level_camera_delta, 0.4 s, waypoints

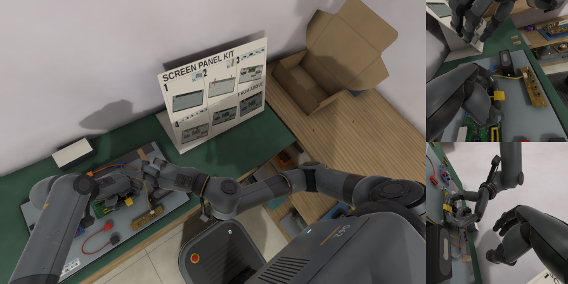R -56 614 197, -53 63 57, -82 -56 -13, 42, tips 16 18 124, 26 76 124, 6 76 125, -13 41 66. L -134 711 122, 23 94 -26, -64 -5 -76, 7, tips 17 -29 107, 25 -60 108, 6 -45 64, -14 -42 57. Base. Camera 733, 16 89 43, 98 -18 0

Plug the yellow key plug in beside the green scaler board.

R499501501500500500499i500499501m500500500r500500500 L499497499501500501493t500497499i500504498m500500500r500500500 B500500500
